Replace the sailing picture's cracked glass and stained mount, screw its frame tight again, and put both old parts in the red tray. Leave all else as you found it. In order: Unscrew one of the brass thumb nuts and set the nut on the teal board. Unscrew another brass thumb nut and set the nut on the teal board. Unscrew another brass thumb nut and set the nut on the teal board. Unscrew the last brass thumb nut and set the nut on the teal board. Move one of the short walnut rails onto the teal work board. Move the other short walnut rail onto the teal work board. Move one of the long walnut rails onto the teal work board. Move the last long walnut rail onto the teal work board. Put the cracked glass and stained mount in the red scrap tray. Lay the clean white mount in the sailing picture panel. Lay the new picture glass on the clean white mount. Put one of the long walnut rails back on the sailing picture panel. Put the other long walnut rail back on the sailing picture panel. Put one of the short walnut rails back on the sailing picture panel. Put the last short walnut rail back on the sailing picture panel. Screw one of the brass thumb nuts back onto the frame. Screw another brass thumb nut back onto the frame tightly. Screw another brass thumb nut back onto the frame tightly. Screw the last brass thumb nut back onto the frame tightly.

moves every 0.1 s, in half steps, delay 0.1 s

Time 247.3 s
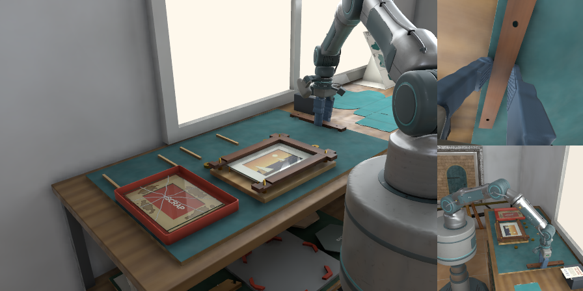C524 R589635590493600494421491440029e596520514

R498500496
hold
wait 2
R498486496
R498468496
R499438498
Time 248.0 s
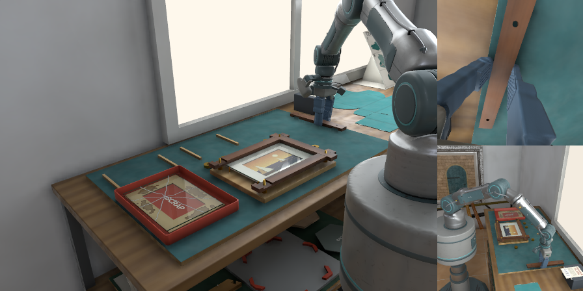C524 R589634590493600494421491440029e596519514

R497418495
R483420473
R464436448
R443462423
R431486406500500500500
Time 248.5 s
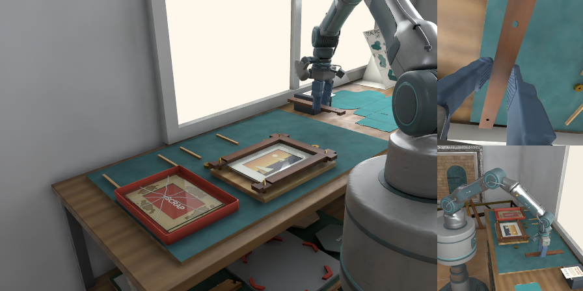C524 R584617583493600495421491440029e594505506

R424498396
R423498395
R424498396
R426498396
R426498396
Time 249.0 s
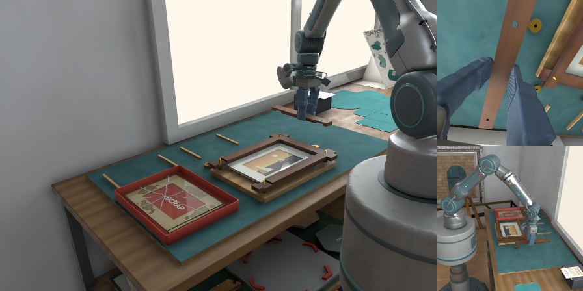C524 R564617555493600495421492440029e584489492

R423498395
R424498396
R424500396
R424500396
R424498396
